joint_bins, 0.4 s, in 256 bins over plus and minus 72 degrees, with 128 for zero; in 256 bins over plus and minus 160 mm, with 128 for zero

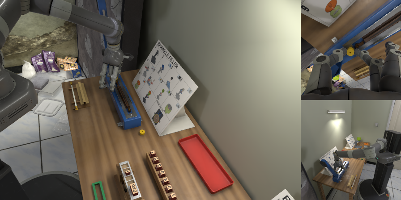R joints -39 82 -70 99 61 82 89, 616 -77 97, 0 0 -100, -98 -18 0, 18, tips 0 -23 176, 30 105 171, 0 18 178, -30 104 172. Torso joints 862. Base. Camera -217 -700 868, 67 32 -67, 48 -88 6

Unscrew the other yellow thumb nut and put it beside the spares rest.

128 127 127 128 127 129 128 6 128 128 128 128 123 130 128 128 128 128 126 129 128 128 128 128
